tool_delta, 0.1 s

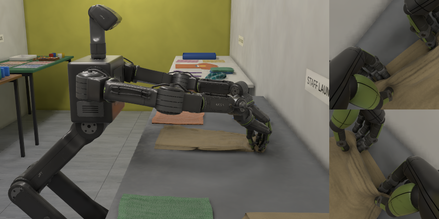R 362 520 1488, 2 99 16, 95 -7 29, 2, tips 15 35 125, 20 51 126, 6 53 127, -13 49 122, -28 48 109. L 395 519 1600, -6 100 -5, -89 -3 46, 17, tips 16 -34 122, 21 -63 124, 4 -68 125, -13 -64 122, -28 -66 109. Base. Camera 539, 0 24 97, 100 1 0

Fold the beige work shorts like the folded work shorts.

R499498506501500500498t504534484i499480491m499488493r500498499l500500500 L500500500500500500504t500505502i500499501m500501499r500502500l500503500 B500500500
